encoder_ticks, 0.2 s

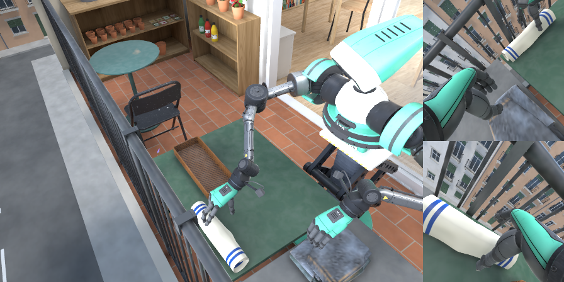R joints 97 17 -104 72 43 -53 78, 698 -24 98, 24 1 -97, 97 0 24, 96, tips 19 -12 123, 23 106 124, 6 107 125, -10 40 68, -21 39 62. L joints 37 74 -25 128 58 -67 36, 485 259 164, 8 -2 -100, -98 18 -9, 35, tips 15 -22 125, 21 -71 125, 4 -72 126, -12 -72 122, -27 -74 109. Torso joints 232. Base. Camera 996 567 1093, -33 -66 -68, -85 51 -8
3156,2245,859,2862,2535,1448,2932,96,19,-12,123,23,106,124,6,107,125,-10,40,68,-21,39,62,2466,2892,1768,3503,2712,1280,2460,35,15,-22,125,21,-71,125,4,-72,126,-12,-72,122,-27,-74,109,232,0,0,2048

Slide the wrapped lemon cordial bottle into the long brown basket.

3156,2245,859,2861,2535,1448,2932,96,15,-13,123,23,105,124,6,107,125,-10,40,66,-20,39,60,2466,2891,1768,3503,2712,1280,2460,35,15,-22,124,21,-71,125,4,-72,126,-12,-72,122,-28,-74,109,232,0,0,2048
